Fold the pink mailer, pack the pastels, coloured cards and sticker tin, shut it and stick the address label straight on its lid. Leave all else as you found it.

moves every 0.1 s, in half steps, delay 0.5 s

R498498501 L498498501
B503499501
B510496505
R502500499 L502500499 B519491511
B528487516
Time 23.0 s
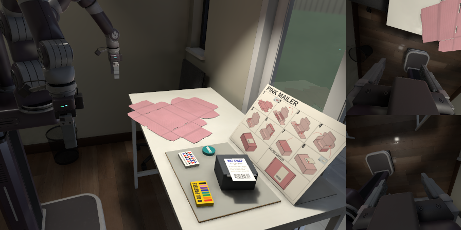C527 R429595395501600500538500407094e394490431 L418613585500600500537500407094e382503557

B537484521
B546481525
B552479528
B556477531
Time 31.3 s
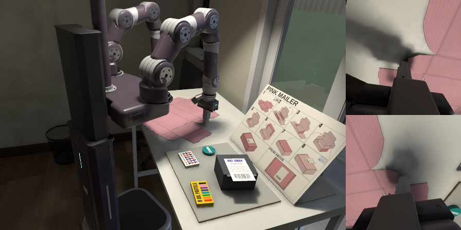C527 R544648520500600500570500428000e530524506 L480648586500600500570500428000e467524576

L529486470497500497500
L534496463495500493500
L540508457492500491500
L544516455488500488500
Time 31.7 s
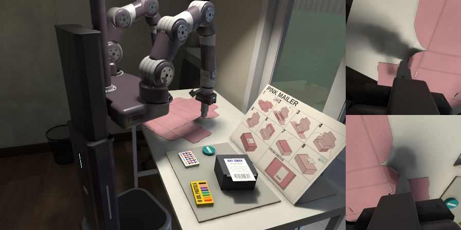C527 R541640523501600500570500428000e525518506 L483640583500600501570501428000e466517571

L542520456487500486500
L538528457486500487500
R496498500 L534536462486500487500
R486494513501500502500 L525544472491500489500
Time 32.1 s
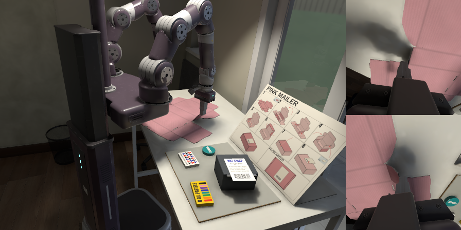C527 R540639524500600500570500428000e523517506 L489638576502600498570497428000e467515566

R475490524503500503500 L516544482495500493500
R467494534506500504500 L507528491
R460502539508500508500
R457510542511500510500 L499500498499500498500
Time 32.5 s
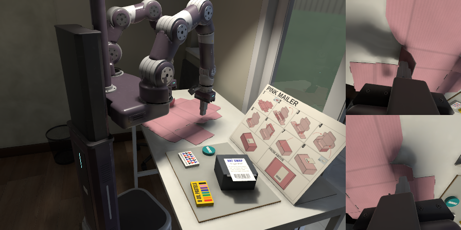C527 R540639524500600500570500428000e523517506 L498644567510599489569485429000e470521563

R457520542514500512500
R461530541514500513500
R463540535513500514500
R472546527510500509500
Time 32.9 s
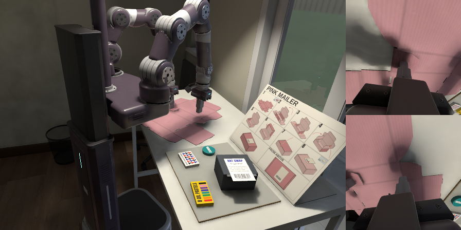C527 R534638530498600503570504428000e520516508 L501651564514598486569480430000e472530562

R481544517507500506500 L496496502
R490526507 L489472509503500503500
R496508502503500501500 L478448520507500506500
L468442531510500509500
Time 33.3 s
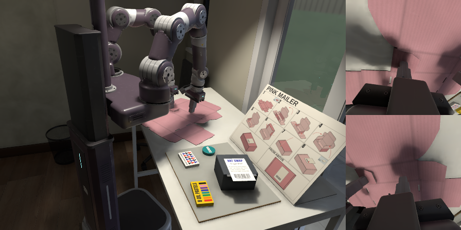C527 R526644539489599511569515429000e518521512 L501651564515598485568479430000e471530562

L456452540513500514500
L449470548513500516500
L450484550513500514500
L466492532
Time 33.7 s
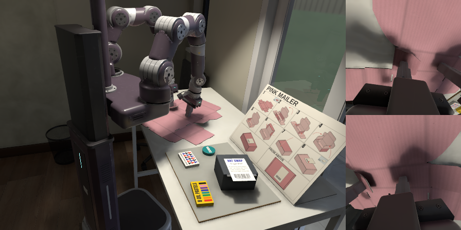C527 R523652542486598514568520429000e518530514 L500647565513598487569481430000e471528562

R501494497
R510470487498500496500 L496498502503500501500
R520446476493500494500
R531442465489500490500
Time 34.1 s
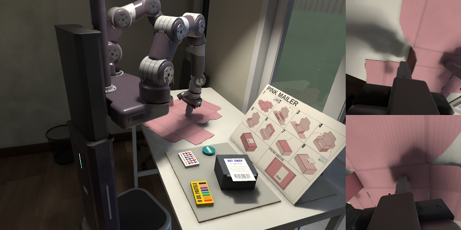C527 R523652542486598515568521430000e518530514 L491639575505600495570493429000e469516565

R539452455486500487500
R548470449486500487500
R550482448486500487500
R531492465
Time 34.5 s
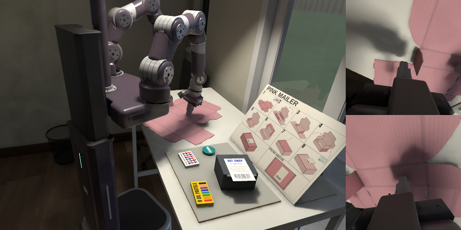C527 R524647541487598514568519429000e518528513 L488638578503600498570497428000e468515567

R511498484
hold
R497498499
hold
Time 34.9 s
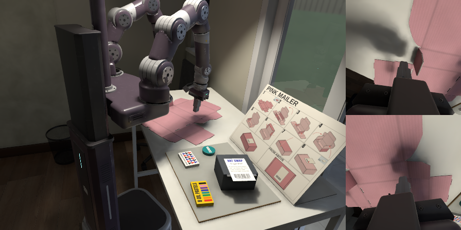C527 R533638532496600505569507428000e520517509 L488638578502600498570497429000e468515567

hold
L498498496
L497498497
hold
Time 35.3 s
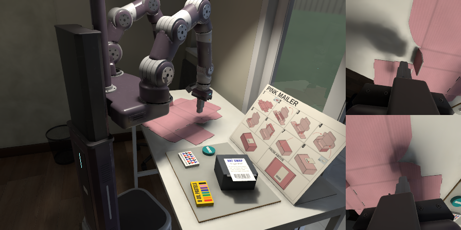C527 R536638529498600503569503428000e521516508 L488638578502600498570497429000e468515567

hold
hold
R502480495499500498500 L507474491501500502510
R508464488 L518454477501502502523
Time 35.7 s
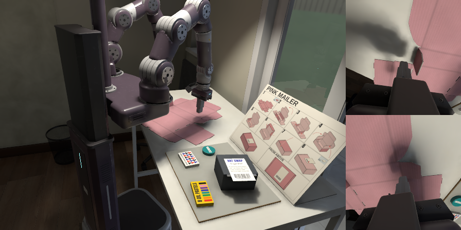C527 R536638529498600502569503428000e521516508 L488638578502600498570497429000e468515567

R522474471 L539464455
R537494454497502499500 L559486435503502501518
R545510448 L571498428
R546518450497502499500 L571506428501500502509
R534534462 L557528441
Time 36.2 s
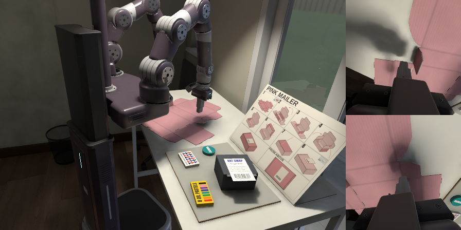C527 R536636529498600502570503428000e520515507 L489636577502600498570497428000e467513566

R519550472 L538556456
R505558487498500496500 L518576477
R499554498 L506578493499502498500
R494534502 L497558499
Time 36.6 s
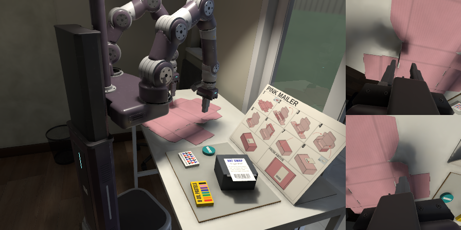C527 R543634520499600501569502428000e524513501 L500632565501600500569500427041e472511555

L497530499
R497498499 L497514499
L497508499
L498506501
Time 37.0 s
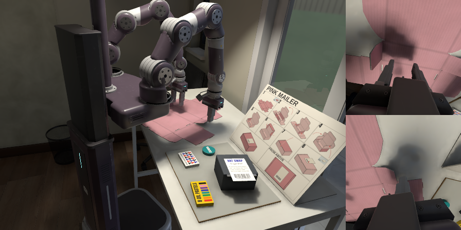C527 R549644514500600500569501427000e532520501 L509642555499600500569501428050e482521550

L498506501
L498506501
L497504499
hold
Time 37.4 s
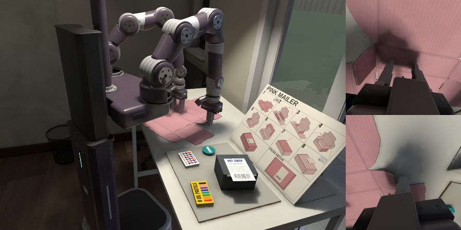C527 R548648514500600500569500427000e534524503 L509651555500600500568500427050e486528551

hold
R492498508 L497510499
R488498512 L497514499
R488500512
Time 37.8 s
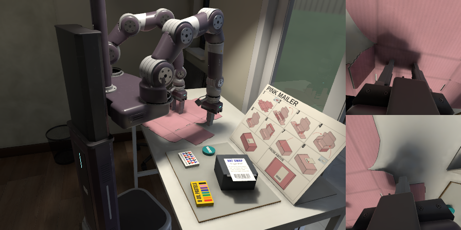C527 R549648514500600500569500427000e534524503 L509652555500600500568500427050e487529551

R491498510
R492488508
R491478510
R488474514
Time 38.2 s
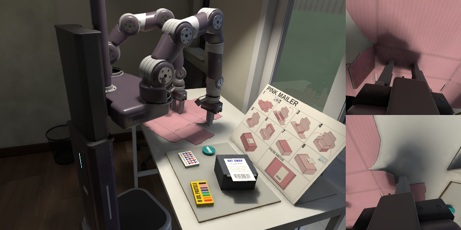C527 R548648515500600500569500427000e533524503 L509652555500600500568500427050e487529551

R487474516
R486478517
R484480518
R480482524503500501500
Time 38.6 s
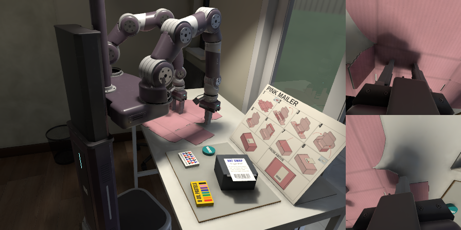C527 R546647517501600500569500427000e531523504 L509652555500600500568500427050e487529551

R475484528503500503500
R471490530504500505500
R470494532507502506500
R469498535508502508500
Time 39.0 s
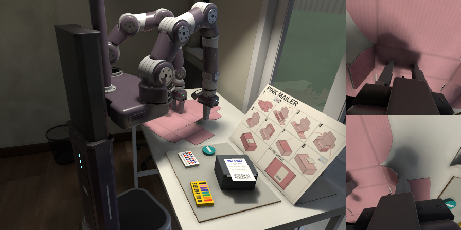C527 R543642520500600500569499427000e527519505 L509652555500600500568500427050e487530551

R467504536510500509500
R467514534511498510500
R469522533511500510500
R472530532511500510500
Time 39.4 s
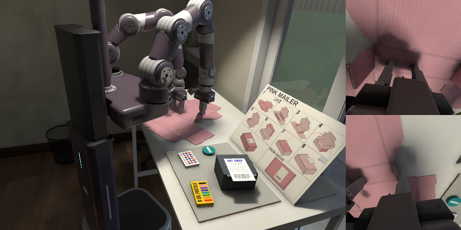C527 R538639525499600501569502427000e523517506 L509652555500600500568500427050e487530551

R475534528510500509500
R479540522508500508500
R485542515506500504500
R492526508
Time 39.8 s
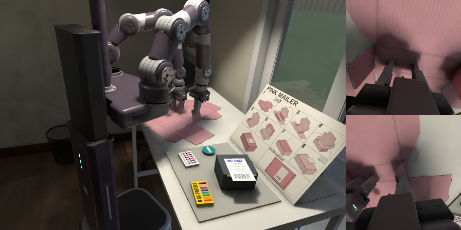C527 R532640532493599508568510428000e521518509 L509652555500600500568500427050e487530551

R496508502
R498506501501500502500
hold
hold
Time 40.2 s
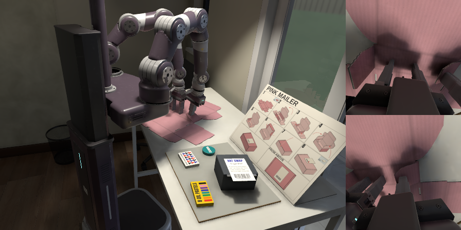C527 R526648538487598514567519428000e520526512 L509652555500600500568500427050e487529551

R499500498
R509478490497500497500
R519450479493500494500
R531444467490500491500
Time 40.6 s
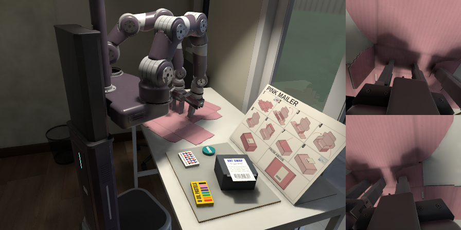C527 R525651539486598515567520429000e520529512 L509652555500600500568500427050e487530551

R540454457486500488500
R549472446486500487500
R551486446486500487500
R533496464490500491500
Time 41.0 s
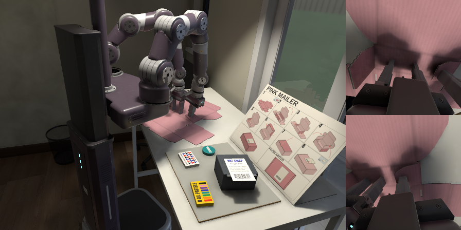C527 R527647538488598514567519428000e520527511 L509652555500600500568500427050e487529551

hold
hold
hold
hold
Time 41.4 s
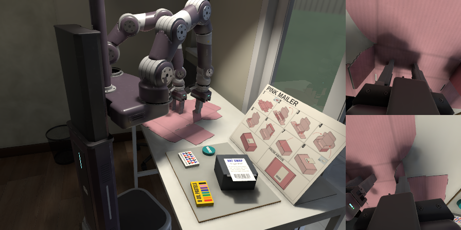C527 R536639528496600506568507427000e522517507 L509652555500600500568500427050e487530551

hold
R500488500499500498510 L497488499
R500476500497500499521 L497458499500500500492
R498468501497500499500 L500424500
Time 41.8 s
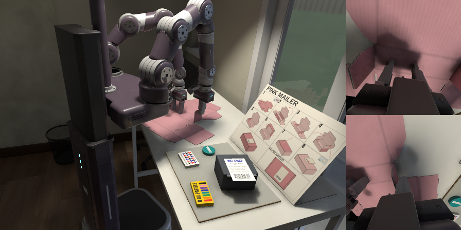C527 R538639525498600503569503427000e524516506 L509652555500600500568500427050e487529551

R493466503499500498511 L494410502500500500496
R486474513499500498500 L481420517
R483486522497500499504 L466438537
R485506520497500499500 L452466555
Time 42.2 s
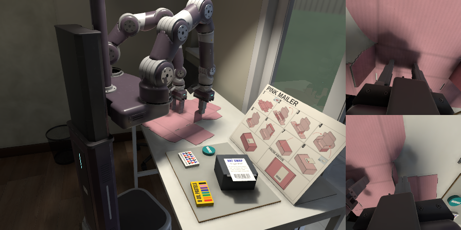C527 R539637525499600502569502427016e523515506 L509650555500600500568500427045e487529551

R486522513 L445492565
R488528503 L451524547
R492530497500500500494 L463546525501498502492
R496530495 L479548507
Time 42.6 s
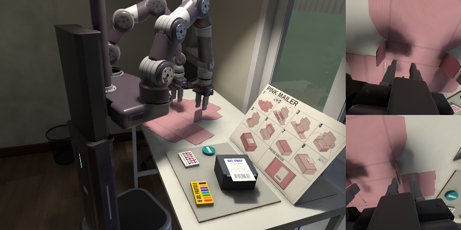C527 R537631527500600501569501427036e519511504 L507633558501600500568500427038e477515550

R499530498 L492536501
R499518498 L497518499
R499506498502500499500
hold
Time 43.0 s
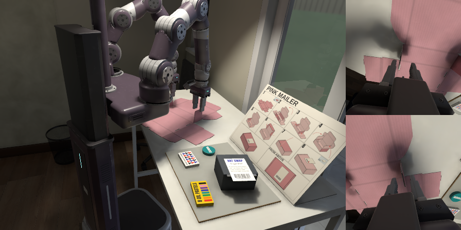C527 R534636530500600500568500427036e518514508 L497634569501600499568499427038e471512558

R497498499500500500482 L497500499502500499482
hold
hold
hold
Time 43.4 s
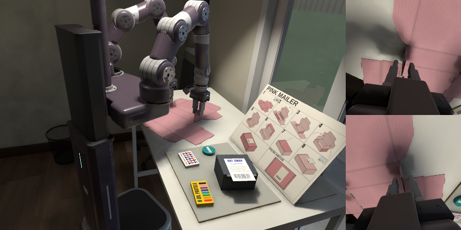C527 R534641529500600500568500427030e521518511 L495641569500600500569500427030e475518561

R499498498500500500488 L499498498500500500488
hold
hold
hold
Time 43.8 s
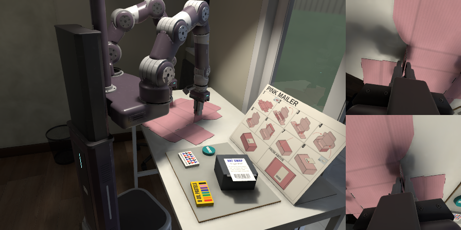C527 R534641529500600500568500427012e521518511 L495641569500600500569500427012e475518561

B501502496
B505507485
B510514469
B514521454
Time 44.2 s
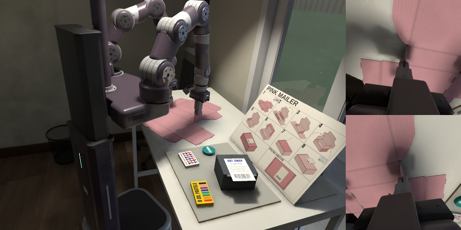C527 R534641530499600500569501427002e521518511 L496641569501600500568499427002e475518560

B518527442
B521530435
B522531432
B521530434
